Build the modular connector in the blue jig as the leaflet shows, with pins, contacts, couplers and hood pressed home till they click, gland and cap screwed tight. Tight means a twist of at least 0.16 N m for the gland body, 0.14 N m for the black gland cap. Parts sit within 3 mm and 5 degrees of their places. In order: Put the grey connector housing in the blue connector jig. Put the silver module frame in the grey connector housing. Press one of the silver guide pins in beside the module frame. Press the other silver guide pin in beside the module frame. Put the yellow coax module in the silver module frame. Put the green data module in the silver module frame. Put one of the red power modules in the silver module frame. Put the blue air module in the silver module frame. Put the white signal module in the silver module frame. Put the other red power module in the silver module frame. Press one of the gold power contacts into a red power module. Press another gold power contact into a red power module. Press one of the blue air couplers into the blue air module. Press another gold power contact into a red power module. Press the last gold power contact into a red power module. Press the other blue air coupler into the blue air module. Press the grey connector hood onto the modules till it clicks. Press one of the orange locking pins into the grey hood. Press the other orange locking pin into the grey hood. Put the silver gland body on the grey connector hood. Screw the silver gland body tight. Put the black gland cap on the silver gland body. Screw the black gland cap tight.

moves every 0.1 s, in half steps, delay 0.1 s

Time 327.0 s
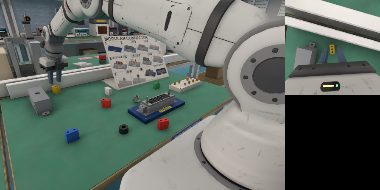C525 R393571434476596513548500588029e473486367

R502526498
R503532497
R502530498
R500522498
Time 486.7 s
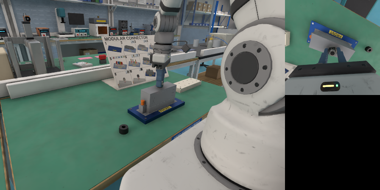C525 R519557403500600501459501409028e533423349

R500500500502536500500
R500500500502542500500
R500500500502564502500
R500500500502584502500
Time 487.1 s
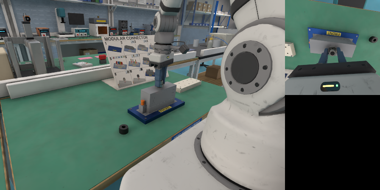C525 R519557403500600501434501425028e533423349

R500500500502562500500
R500500500502526500500
hold
hold
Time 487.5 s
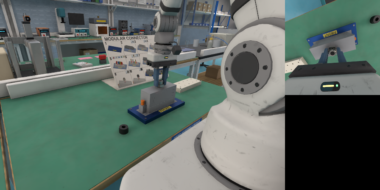C525 R519557403500600501412501453028e533423349

R500500500500500500513
hold
hold
hold
hold
